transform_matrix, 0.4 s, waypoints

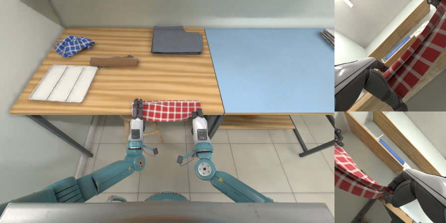R 470 -115 788, 84 0 -54, 54 0 84, 1, tips 16 39 123, 21 55 125, 4 55 125. L 516 119 759, 98 0 -22, -22 0 -98, 96, tips 15 11 123, 21 -102 125, 4 -105 125. Base. Head 0 57. Camera 144 0 1332, 54 0 -84, 0 -100 0
right matrix: 0.003 0.542 0.840 0.470 1.000 -0.004 -0.001 -0.115 0.003 0.840 -0.542 0.788; gripper: 0.001; thumb: 0.016 0.039 0.123; index: 0.021 0.055 0.125; middle: 0.004 0.055 0.125
left matrix: 0.002 -0.220 0.975 0.516 -1.000 0.001 0.003 0.119 -0.002 -0.975 -0.220 0.759; gripper: 0.096; thumb: 0.015 0.011 0.123; index: 0.021 -0.102 0.125; middle: 0.004 -0.105 0.125
base: 0.000 0.000 0.000
head: -0.001 0.999

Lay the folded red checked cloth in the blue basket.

right gripper: 0.000; thumb: 0.017 0.048 0.120; index: 0.021 0.048 0.122; middle: 0.004 0.052 0.123
left matrix: 0.003 -0.221 0.975 0.518 -1.000 0.001 0.003 0.119 -0.002 -0.975 -0.221 0.762; gripper: 0.093; thumb: 0.015 0.008 0.125; index: 0.021 -0.101 0.126; middle: 0.005 -0.104 0.125
